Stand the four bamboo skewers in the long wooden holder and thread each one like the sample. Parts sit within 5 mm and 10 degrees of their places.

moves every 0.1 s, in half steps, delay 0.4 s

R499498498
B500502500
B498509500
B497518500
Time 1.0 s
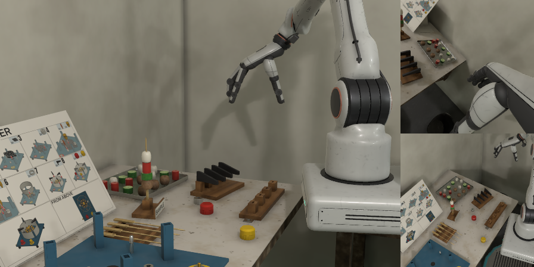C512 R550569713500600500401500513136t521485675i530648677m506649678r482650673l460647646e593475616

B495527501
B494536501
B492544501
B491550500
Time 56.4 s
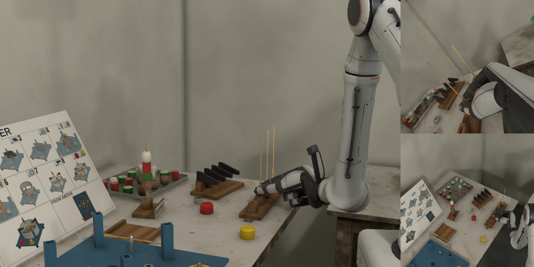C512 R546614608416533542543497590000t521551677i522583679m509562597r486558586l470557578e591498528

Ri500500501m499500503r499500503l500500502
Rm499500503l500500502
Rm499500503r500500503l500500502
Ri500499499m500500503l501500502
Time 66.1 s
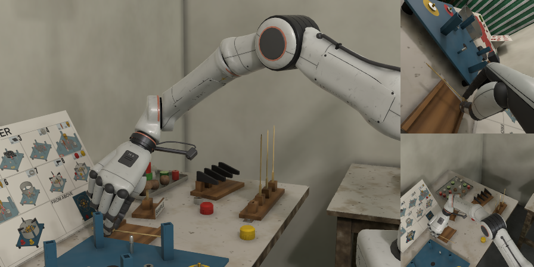C512 R451617551466593509468497405000t521552677i523581678m509563593r486559583l469559575e546513514

R520478512477528507500i501494499l500500501
R520478512477528507500i501494498
R522478513475528508500t501506498i501493498m500501499r500501499l500500499
R525478514475528508500t501507498m500501498r500501498
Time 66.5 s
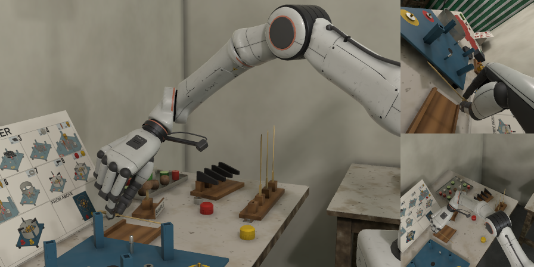C512 R454609552463593500452481414000t521552677i522582678m509562596r486559585l470558577e551508515

R528478515475528508500m500501497r500501497l501501498
R527480513474528506500l501501498
R530482514474528506500m500500498
R530482516477528507500
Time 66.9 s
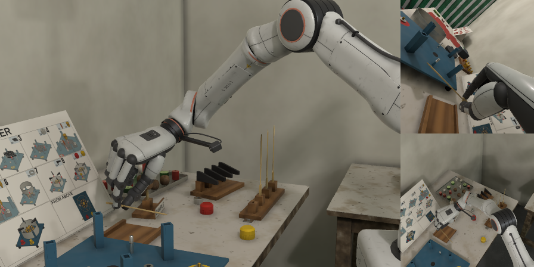C512 R458605555457590491437464431000t521552677i523581678m509563595r486559585l469558577e556505517

R533482517477528507500
R535486516477528507500
R535486516477528507500
R537486515477528507500
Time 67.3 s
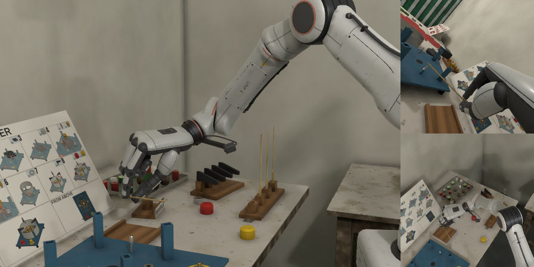C512 R464600559450585484427449455000t521552677i523581678m509563593r486560582l470559575e562502519

R538486517477528507500
R538486519477528507500
R538488519479528506500
R538490519478528504500
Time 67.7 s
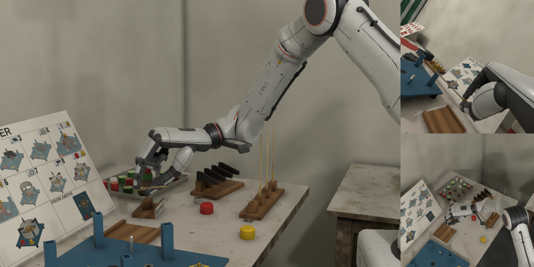C512 R471597562442579481423439481000t521552677i523581678m509563592r486560582l470559575e568498520

R540490518476528505500
R540490518477528507500
R540490518477528507500
R543492519477528507500
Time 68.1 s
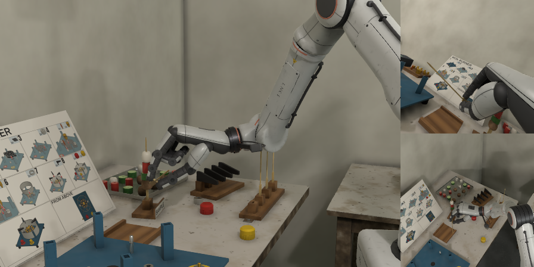C512 R478594567433572481426434509000t521552677i523581678m509563592r486560582l470559575e574494519

R540494518477528507500
R543494519476528510500
R542496517478528509500
R544498516477528507500
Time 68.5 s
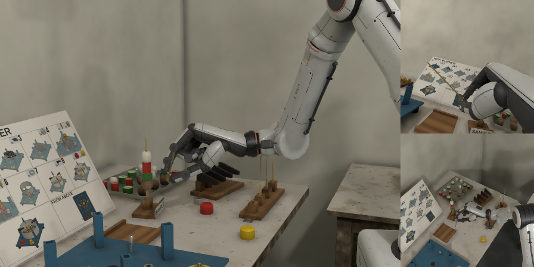C512 R487592572426565483434434537000t521552677i523581678m509563592r486560582l470559575e579491519

R544496516475528508500
R544498516478528509500
R544502516478528509500
R544502516478528509500
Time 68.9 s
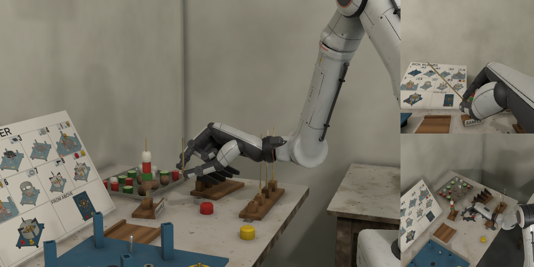C512 R496591577419557489449439561000t521552677i523581678m509563592r486560582l470559575e583489518

R545504518478528509500
R545506518476528510500
R547508517476528510500
R546510515478528509500
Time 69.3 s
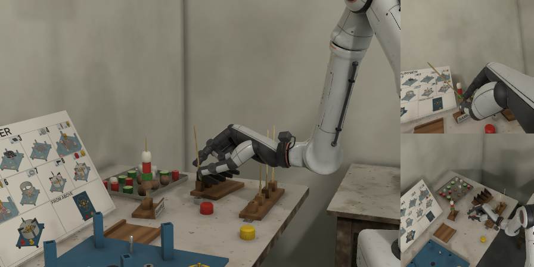C512 R505591581413550497469449580000t521552677i523581678m509563592r486560582l470559575e586487517

R543512514477528507500
R543514514475528508500
R545514513476530510500
R545516513478530509500
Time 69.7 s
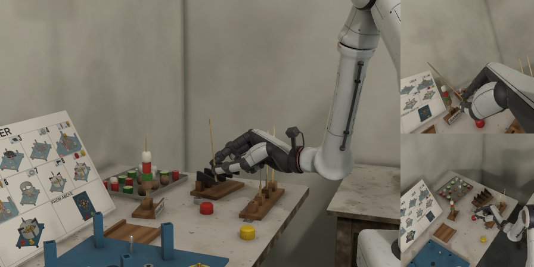C512 R516592586410543508490463592000t521552677i523581678m509563592r486560582l470559575e588486516

R544518512479528511500
R547524508479528511500
R550528506477530512500
R543530505480526510500
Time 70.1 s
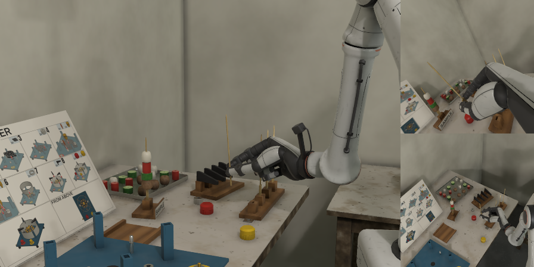C512 R525595590410538520513481597000t521552677i523581678m509563592r486560582l470559575e589484515

R532536502485520505500
R520528499492512502500
R508512498498506501500
R502502499500502500500t500505499
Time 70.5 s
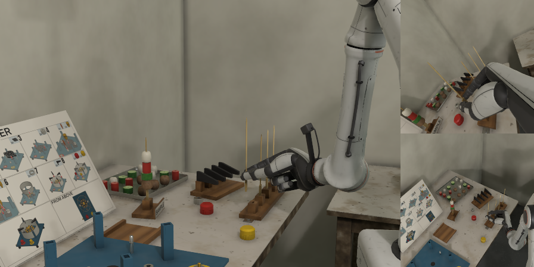C512 R536600593412534532534499594000t521552677i523581678m509563592r486560582l470559575e589484515

Rt500504499i501496499m500500501r500500501l500499501
Rm500499502r500500502l500499502
Rm500499503r500499502
R499498498m500499503r500499502l501499502
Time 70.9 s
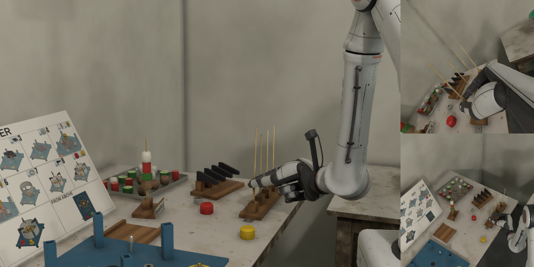C512 R540605593414533538541505591000t521552677i523581678m509563592r486560582l470559575e589487517

R497498499
hold
hold
hold
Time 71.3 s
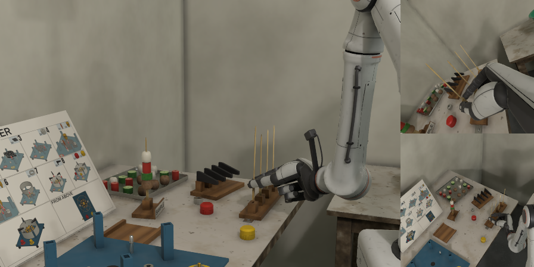C512 R540605593414534537541505591000t521552677i523581679m509562595r486559584l469558576e588487517

R503502496
R504506494
R502510495
R499508498
R500508500
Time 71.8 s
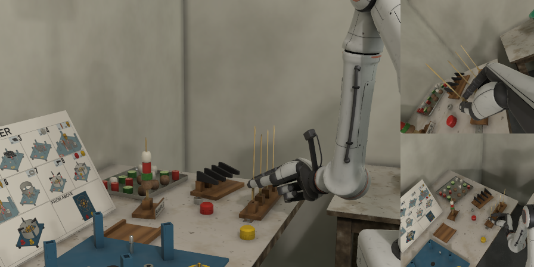C512 R540605593414534537541505591000t521552677i523581679m509562596r486559585l470557577e588487517

R501508497
R501504497
hold
hold
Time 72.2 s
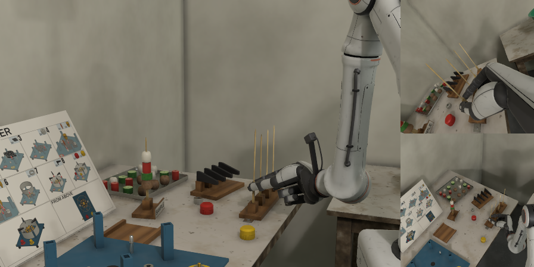C512 R540607593414534537541505591000t521552677i523581679m509562596r486559585l470557577e588488518

R499514498500500496500
R499528498502500495500
R496528497
R499518498t501503499i500497499
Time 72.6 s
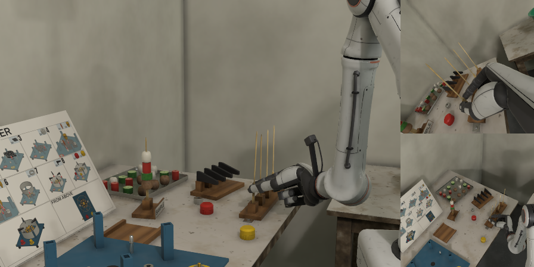C512 R540608593414534537541505591000t521552677i523581679m509562596r486559585l470557577e588489519

R499508498499500498500t500501500i500499500
Rt500499500i500501500
Rt499499500i500501500
Rt500498500i500502500
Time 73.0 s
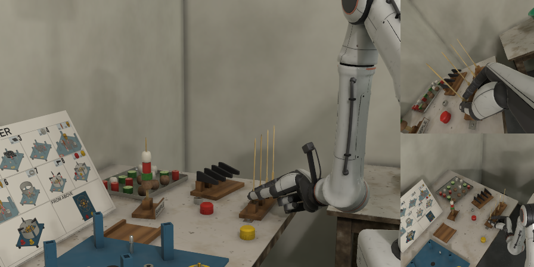C512 R540613593414536538541503591000t521552677i523581679m509562596r486559585l470557577e587492522

Rt500497500i500503500
Rt500495500i499506500m500500501r500500501l500500501
Rt500496500i499504500m500500503r500500503l500499502
Rt500498500r499501504l500500504
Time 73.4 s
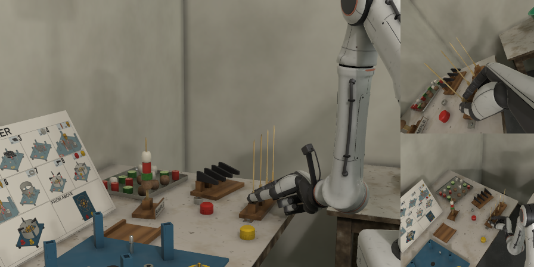C512 R540614593415536537541503591001t521550677i523582679m509562596r486559585l470557577e586493523

Rm499500503r499501504l500500504
Rm499500503r500500503l500500502
Rt501500500m500500503r500500503l500500502
Rm500500503r500499502l501500502
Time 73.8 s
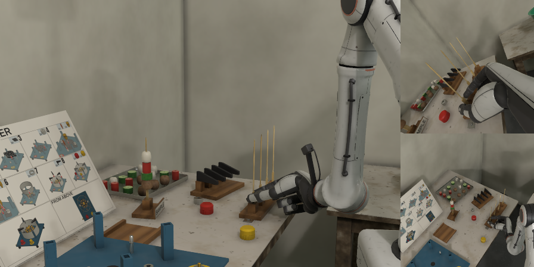C512 R540614593415536537541503591008t521546677i522587679m509562598r486558587l469556579e586493523

Rm500500503r500499502l501500502
Rm500500503l501499501
Rm500500503r500499502l501499501
hold
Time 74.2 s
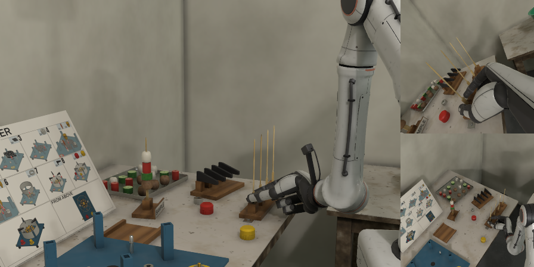C512 R540614593415536537541503591008t521545677i522587679m509562602r486559591l469556582e586493523

hold
hold
hold
hold
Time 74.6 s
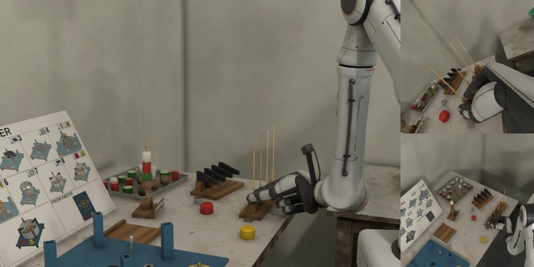C512 R540614593415536537541503591008t521545677i522587679m509562605r486558593l470556584e586493523

hold
hold
R516486492496500488500
R533472486491500478500
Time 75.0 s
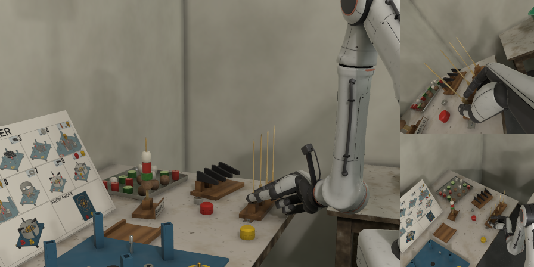C512 R540614593415536537541503591008t521545677i522587679m509562606r486557594l470555585e586493523

R542454481487498470500
R542442481485498470500
R532428484487498475500
R521418489493500481500
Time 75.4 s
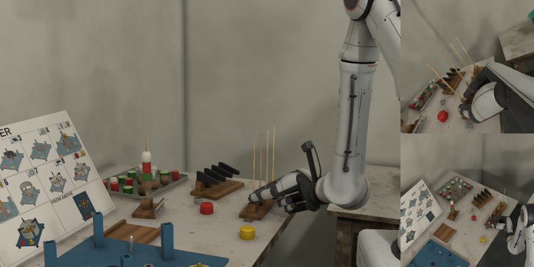C512 R542613592417542537542503591008t521545677i522587679m509562606r486557594l470555585e587491521

R516412492495500485500
R513412494493498486500
R513412496493498486500
R512412496496498487500
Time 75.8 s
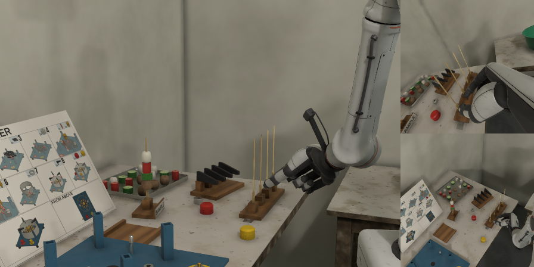C512 R550601588426559531541504591008t521545677i522587679m509562606r486557594l470555585e594473500

R511416495496498488500
R509424496495500489500
R508440498496500491500
R506460499499500494500
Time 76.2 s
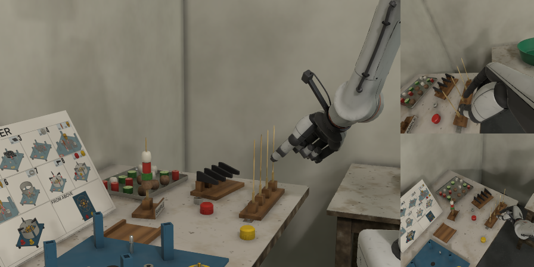C512 R554583587432568528541504591008t521545677i522587679m509562606r486557594l470555585e600464475

R502472499500498496500
R501480497498498496500
R502482499
R502484499
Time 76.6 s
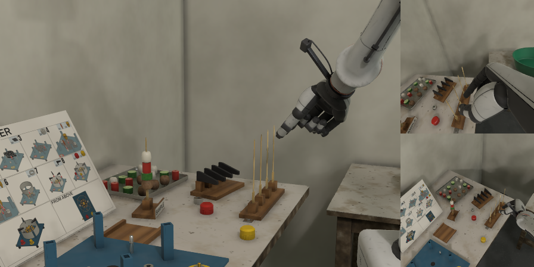C512 R556569585437573526542504591008t521545677i522587679m509562606r486557594l470555585e603462458

R502486499499500498500
R502486499
R500484500496500497500
R500484500e503500492
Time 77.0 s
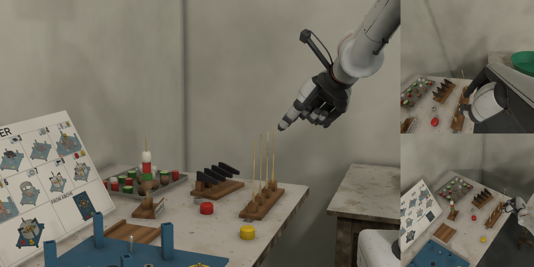C512 R557565585439575526541503591008t521545677i522587679m509562606r486557594l470555585e604462454

R502482499
R503478496498500496500
R505464497
R505482497
